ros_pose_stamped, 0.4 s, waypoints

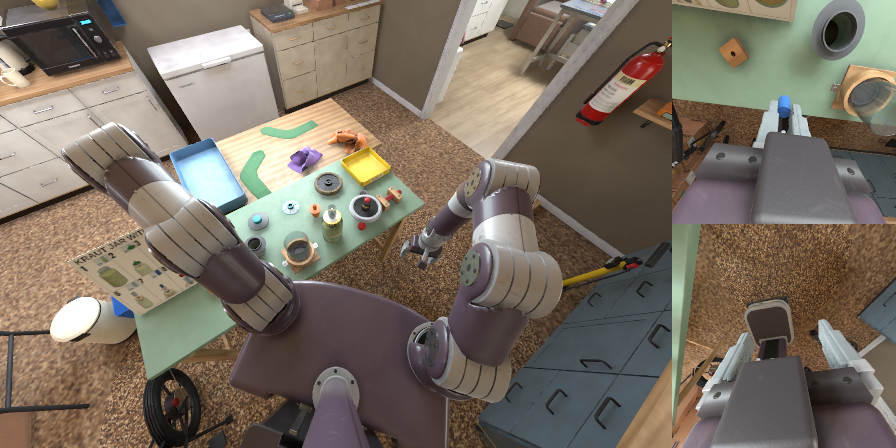R 395 -187 139, 1 0 -100, 1 -100 0, 94. L 169 432 193, 0 1 -100, 73 -68 -1, 19. Base. Camera 7 20 934, 48 14 -87, 27 -96 0
right_pose: {position: {x: 0.3949, y: -0.1875, z: 0.1388}, orientation: {x: 1.000, y: 0.005, z: 0.003, w: 0.000}}
right_gripper: {position: 0.0940}
left_pose: {position: {x: 0.1691, y: 0.4319, z: 0.1934}, orientation: {x: -0.917, y: -0.398, z: -0.001, w: 0.007}}
left_gripper: {position: 0.0187}
base: {forward: 0.0000, left: 0.0000, turn_left: 0.000}

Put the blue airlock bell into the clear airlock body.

right_pose: {position: {x: 0.3949, y: -0.1879, z: 0.1387}, orientation: {x: 1.000, y: 0.005, z: 0.004, w: 0.000}}
left_pose: {position: {x: 0.2751, y: 0.3337, z: 0.2389}, orientation: {x: -0.919, y: -0.394, z: -0.006, w: 0.003}}
left_gripper: {position: 0.0000}
